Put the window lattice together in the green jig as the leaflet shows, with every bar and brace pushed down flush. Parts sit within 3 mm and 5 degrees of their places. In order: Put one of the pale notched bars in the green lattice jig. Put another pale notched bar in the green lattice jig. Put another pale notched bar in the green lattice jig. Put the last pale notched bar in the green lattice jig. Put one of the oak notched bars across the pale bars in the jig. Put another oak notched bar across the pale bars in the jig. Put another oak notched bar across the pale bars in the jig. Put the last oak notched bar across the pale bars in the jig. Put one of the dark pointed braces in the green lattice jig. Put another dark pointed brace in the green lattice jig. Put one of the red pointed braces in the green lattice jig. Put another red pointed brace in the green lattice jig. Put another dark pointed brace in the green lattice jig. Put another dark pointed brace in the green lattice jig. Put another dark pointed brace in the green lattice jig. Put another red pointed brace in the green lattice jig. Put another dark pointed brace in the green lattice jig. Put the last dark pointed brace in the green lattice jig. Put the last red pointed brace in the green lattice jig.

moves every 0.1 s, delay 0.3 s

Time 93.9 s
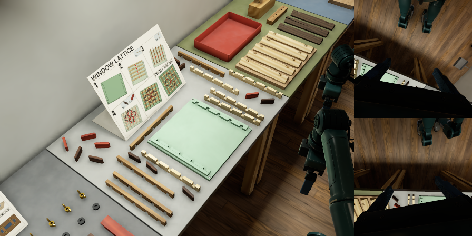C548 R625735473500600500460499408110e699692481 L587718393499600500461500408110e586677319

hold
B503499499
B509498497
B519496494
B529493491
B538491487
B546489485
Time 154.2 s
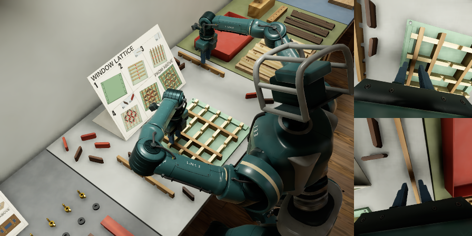C548 R531781596501600501562499578028e596719558 L490776469500600500561500579028e477707396

L459503467e502508465
L461506468e502510469
L464508470e502511473
L472509476
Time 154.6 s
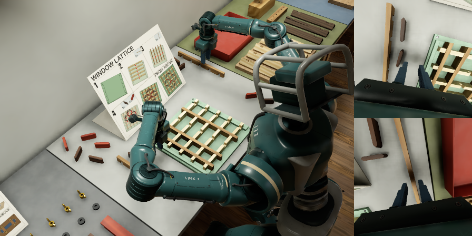C548 R531781596501600501562499578028e596719558 L474777455500600500561500579028e477711380

L482509485
L491508493
L497504498
hold
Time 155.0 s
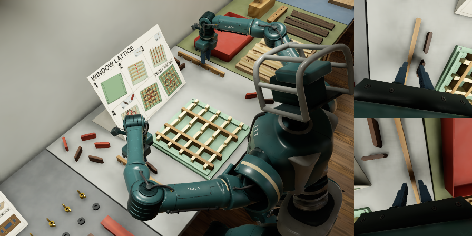C548 R531781596501600501562499578028e596719558 L462780444500600500561500579028e478715372

hold
L500506500
L500512500
L500516500
L500515500
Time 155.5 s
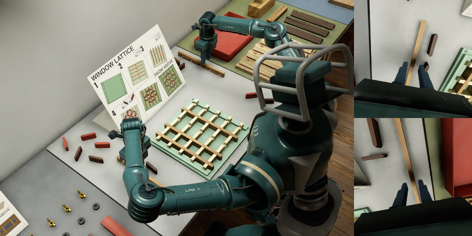C548 R531781596501600501562499578028e596719558 L461782444499600499561501579028e478716371

L500513500
L500509500
L500505500
L500503500
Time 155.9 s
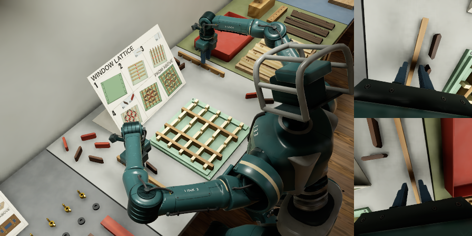C548 R531781596501600501562499578028e596719558 L461788444499600499561501579028e477718372

L500501500
hold
L500500500501500500472
hold
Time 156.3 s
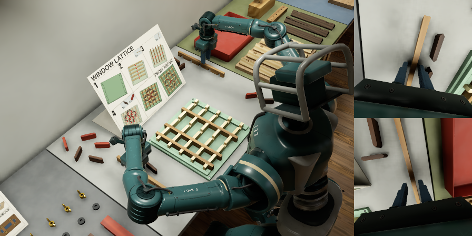C548 R531781596501600501562499578028e596719558 L461789444500600499561501579028e477719372

L500500500500500500500
hold
hold
hold
